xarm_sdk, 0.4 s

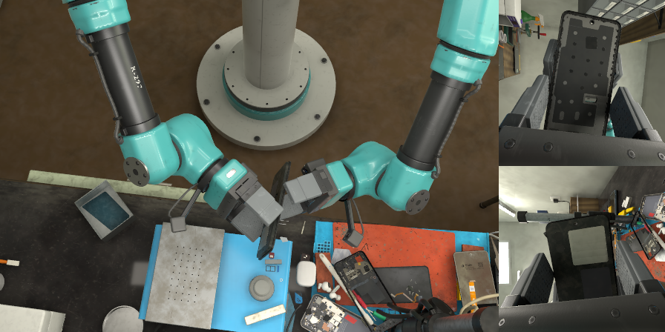R 779 -36 1013, 68 72 -12, 11 -26 -96, 76. L 740 4 999, 39 -88 28, -9 26 96, 74. Camera 969 -54 1838, -33 -1 -94, 0 100 0
right.set_servo_cartesian([778.9, -36.1, 1013.4, -97.1, -14.5, -41.4])
right.set_gripper_position(685)
left.set_servo_cartesian([739.8, 3.9, 999.4, 74.0, 1.5, 23.6])
left.set_gripper_position(670)

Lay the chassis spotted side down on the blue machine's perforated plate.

right.set_servo_cartesian([778.9, -36.0, 1013.7, -97.1, -14.6, -41.4])
right.set_gripper_position(582)
left.set_servo_cartesian([739.8, 3.9, 1000.0, 73.8, 1.4, 23.5])
left.set_gripper_position(582)
